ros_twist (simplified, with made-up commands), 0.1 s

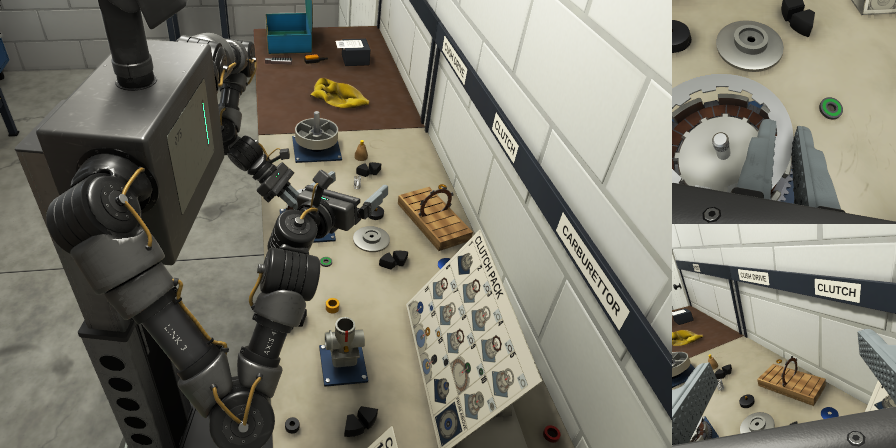R 439 27 438, 45 89 -7, 89 -44 15, 110. L 274 347 110, 76 -21 -62, -26 -96 1, 14. Base. Camera 483 -863 1105, -7 75 -65, 99 11 3

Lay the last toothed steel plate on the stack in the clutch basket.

right_twist: {linear: {x: 0.000, y: 0.000, z: 0.000}, angular: {x: 0.00, y: 0.00, z: 0.00}}
right_gripper: {position: 0.110}
left_twist: {linear: {x: -0.001, y: 0.004, z: -0.039}, angular: {x: 0.00, y: 0.00, z: 0.00}}
left_gripper: {position: 0.008}
cmd_vel: {linear: {x: 0.000, y: 0.000}, angular: {z: 0.00}}
